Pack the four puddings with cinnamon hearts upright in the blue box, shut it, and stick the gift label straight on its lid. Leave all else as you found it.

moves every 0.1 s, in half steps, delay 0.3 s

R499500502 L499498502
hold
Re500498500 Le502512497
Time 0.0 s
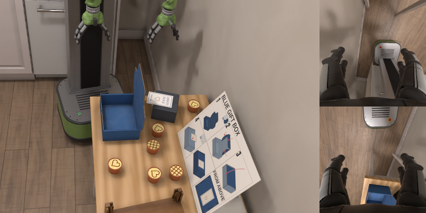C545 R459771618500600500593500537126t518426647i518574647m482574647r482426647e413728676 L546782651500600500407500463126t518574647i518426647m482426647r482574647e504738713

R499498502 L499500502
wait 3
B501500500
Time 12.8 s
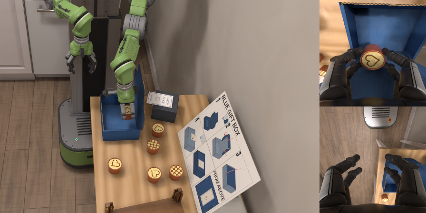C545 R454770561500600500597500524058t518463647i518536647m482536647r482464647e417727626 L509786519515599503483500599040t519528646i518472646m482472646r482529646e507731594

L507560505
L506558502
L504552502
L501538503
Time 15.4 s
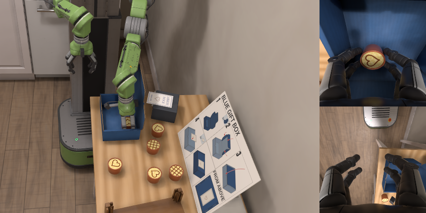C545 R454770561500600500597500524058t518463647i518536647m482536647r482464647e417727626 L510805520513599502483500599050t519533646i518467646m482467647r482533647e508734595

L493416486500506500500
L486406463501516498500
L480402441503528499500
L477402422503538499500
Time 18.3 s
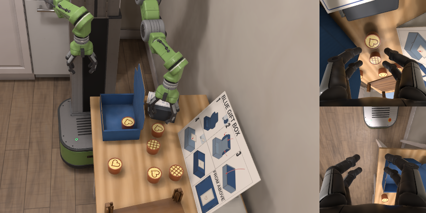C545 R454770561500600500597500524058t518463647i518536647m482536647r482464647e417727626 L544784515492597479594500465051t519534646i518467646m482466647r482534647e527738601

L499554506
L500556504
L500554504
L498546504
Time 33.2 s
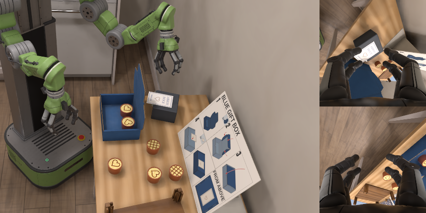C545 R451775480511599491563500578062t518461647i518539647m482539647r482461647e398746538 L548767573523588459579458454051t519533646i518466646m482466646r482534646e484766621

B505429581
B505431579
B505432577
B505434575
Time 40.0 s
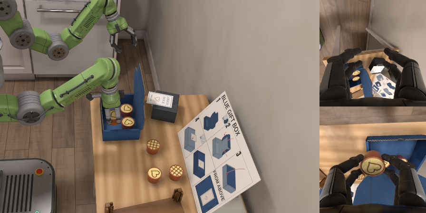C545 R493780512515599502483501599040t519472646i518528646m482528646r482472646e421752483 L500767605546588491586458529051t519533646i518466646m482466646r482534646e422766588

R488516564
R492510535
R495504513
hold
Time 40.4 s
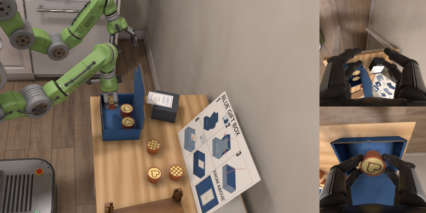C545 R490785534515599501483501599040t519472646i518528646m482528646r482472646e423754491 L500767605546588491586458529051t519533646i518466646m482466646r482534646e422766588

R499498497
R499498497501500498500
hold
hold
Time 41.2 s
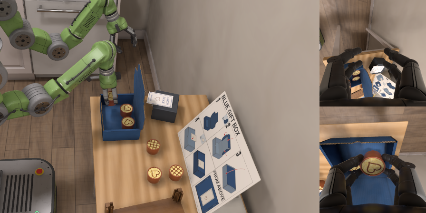C545 R489786537516599502483500599040t519472646i518528646m482528646r482472646e423756492 L500767605546588491586458529051t519533646i518466646m482466646r482534646e422766588

R503560497
R501552498
R498536499
R498522499
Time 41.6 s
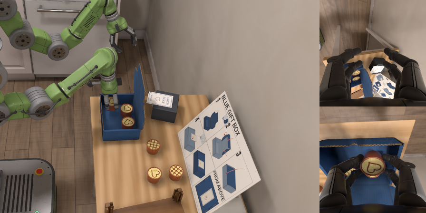C545 R491798537513599502483500599040t519472646i518528646m482528646r482472646e424761492 L500767605546588491586458529051t519533646i518466646m482466646r482534646e422766588

R498510499
hold
hold
Rt500506499i500491498m500491498r500509498
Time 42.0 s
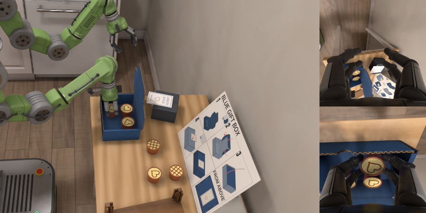C545 R491805537514599502483500599040t519472646i518528646m482528646r482472646e423764491 L500767605546588491586458529051t519533646i518466646m482466646r482534646e422766588

Rt500502499i500497499m500497499r500503499
Rt500499500i500501500m500501500r500499500
Rt500499500i500501500m500501500r500499500
Rt500498500i500502500m500502500r500498500
Rt500498500i500502500m500502500r500498500
Rt500496500i500504500m500504500r500497500
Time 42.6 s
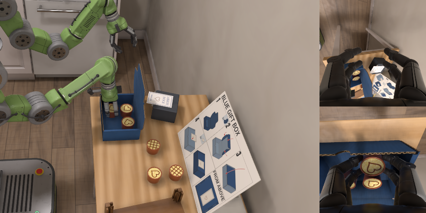C545 R491805537514599502483500599044t519470646i518530646m482530646r482470646e423764491 L500767605546588491586458529051t519533646i518466646m482466646r482534646e422766588

Rt500497500i500504500m500503500
Ri500504500m500502500
Ri500504500
R498496499 L499498497
R498484499 L508498490
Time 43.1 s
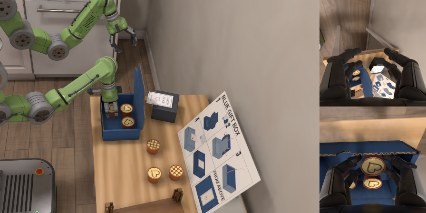C545 R491805537514599502483500599050t519466646i518533646m482533646r482467646e423764491 L500767605546588491586458529051t519533646i518466646m482466646r482534646e422766588

R499468497i500503500 L521500478
R499446497e505492504 L541502457e520488480
R500432494i500501500 L560502441
R505424481i500499500 L569502433
R512422460 L565504436
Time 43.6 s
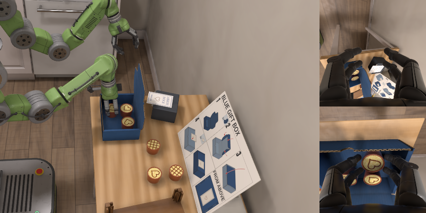C545 R491799537514599503483500599053t519466646i518535646m482533646r482467646e424763492 L505768601546588490586459529051t519533646i518466646m482466646r482534646e424765586

R523428432500500500500 L547500451
R531442407i500499500r500499500 L526498469
R535460391501500498500e499450455 L510496484e506500494
R538478384e500460453 Le503504499
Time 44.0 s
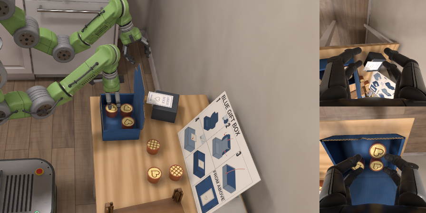C545 R494783529514599503483499599053t519466646i518535646m482533646r482467646e426755490 L519769589545589491586459529051t519533646i518466646m482466646r482534646e432762580

R541492381
R545502382 L498500499
R547508383
R550508384499500497500
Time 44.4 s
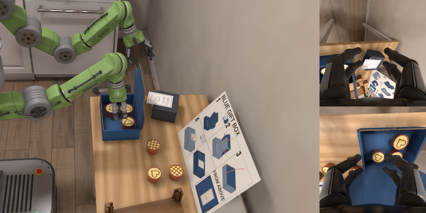C545 R503777505515599504483499599052t519466646i518534646m482533646r482466646e427748480 L520768587546588491586458529051t519533646i518466646m482466646r482534646e433762579

R557506389
R565506396
R578508407
R587510419498500499500
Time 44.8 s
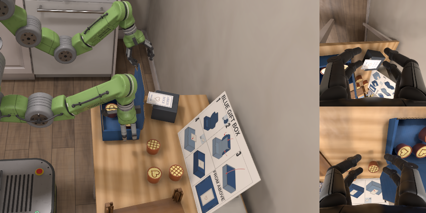C545 R514779481515599504483498598052t519466646i518534646m482533646r482466646e434747472 L520769587546588491586458529051t519533646i518466646m482466646r482534646e433762579

R584512432497502501500
R572512447
R548508466497500497500
R528504482497500497500
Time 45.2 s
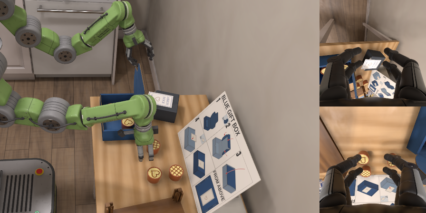C545 R532782462513599504483498599052t519466646i518534646m482533646r482466646e450742465 L520769587546588491586458529051t519533646i518466646m482466646r482534646e433762579

R510500495
R500498500
hold
hold
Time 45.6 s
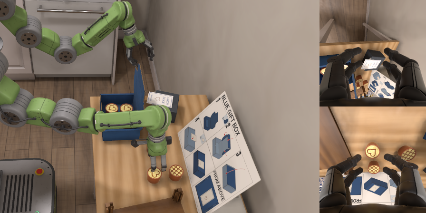C545 R540784457513599502483500599052t519466646i518534646m482533646r482466646e456739463 L520769586546588491586458529051t519533646i518466646m482466646r482534646e433762579

hold
hold
hold
R497496503
hold
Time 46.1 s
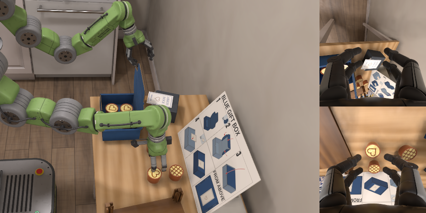C545 R540784457514599502483500599052t519466646i518534646m482533646r482466646e456739463 L520769587546588491586458529051t519533646i518466646m482466646r482534646e433762579

hold
hold
R499510502t500494500i500505500m500506500r500494500
R499524502
R499542502
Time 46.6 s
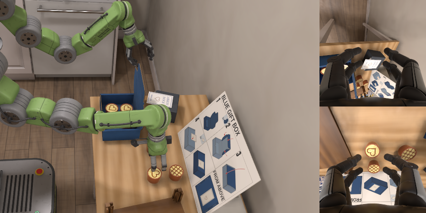C545 R540784458514599502483500599052t519466646i518534646m482533646r482466646e456739463 L520769587546588491586458529051t519533646i518466646m482466646r482534646e433762579

R499554502
R500558500
R498554499
R496546501
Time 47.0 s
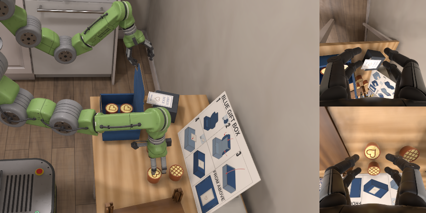C545 R540791458513599502483500599062t519461646i518539646m482539646r482461646e456743463 L520769587546588491586458529051t519533646i518466646m482466646r482534646e433762579

R496536501
R497526501
R497520501
R497510501
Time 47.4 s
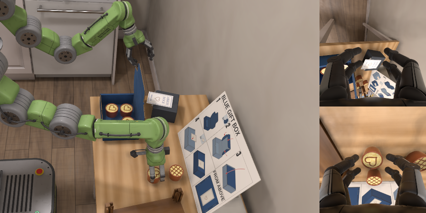C545 R540802458513599502483500599062t519461646i518539646m482539646r482461646e455748463 L520769587546588491586458529051t519533646i518466646m482466646r482534646e433762579

hold
R498498499
hold
Rt500503500i500497500m500497500r500503500
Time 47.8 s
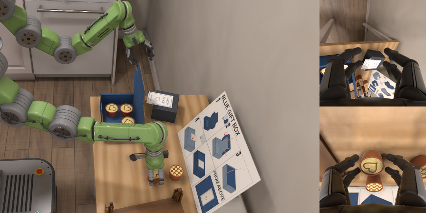C545 R540806458514599502483500599062t519461646i518539646m482539646r482461646e454749464 L520769587546588491586458529051t519533646i518466646m482466646r482534646e433762579

Rt500508500i500492500m500492500r500508500
Rt500512500i500488500m500488500r500512500
Rt500512500i500488500m500488500r500512500
Rt500501500i500497500m500497500r500503500
Rt500502499i500495499m500495499r500505499
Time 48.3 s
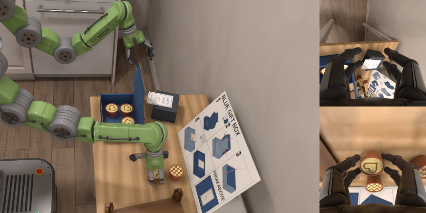C545 R540806458514599502483500599049t519468646i518533647m482533646r482467646e455749463 L520769587546588491586458529051t519533646i518466646m482466646r482534646e433762579

Rt500506498i500489497m500490497r500509497
Rm500489497r500510497
hold
Rm500491498
R497494501r500509498
R497482501
R497466501
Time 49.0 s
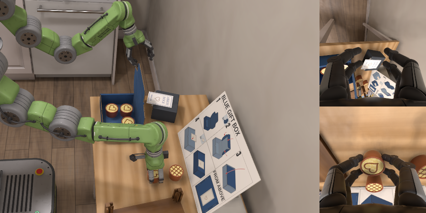C545 R540806458514599502483500599041t519471646i518528646m482528646r482471646e455749463 L520769587546588491586458529051t519533646i518466646m482466646r482534646e433762579

R492440504
R486418510
R470408525501500498500
R449412541503500499500
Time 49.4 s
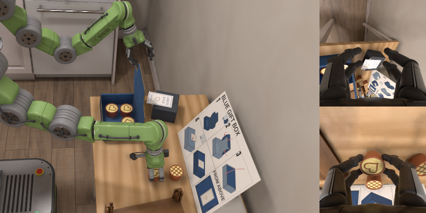C545 R540801458514599502483500599041t519471646i518528646m482528646r482471646e454747464 L520769587546588491586458529051t519533646i518466646m482466646r482534646e433762579

R425432556503500499500
R407452569
R402474584
R405488593e428508536 Le502500501
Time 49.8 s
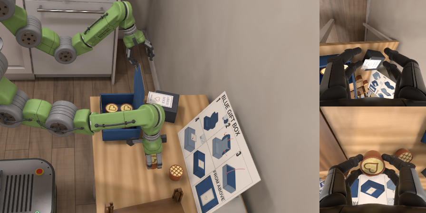C545 R533783464516599503483500599041t519471646i518528646m482528646r482471646e447746467 L520769587546588491586458529051t519533646i518466646m482466646r482534646e433762579

R414498603499498504500
R421502612
R428510617
R435518615
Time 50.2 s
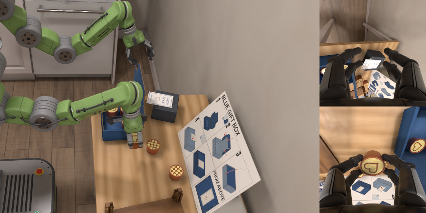C545 R513778482517598503483500599041t519471646i518528646m482528646r482471646e430749474 L520769587546588491586458529051t519533646i518466646m482466646r482534646e433762579

R444526603
R451528589
R466524560
R479516535
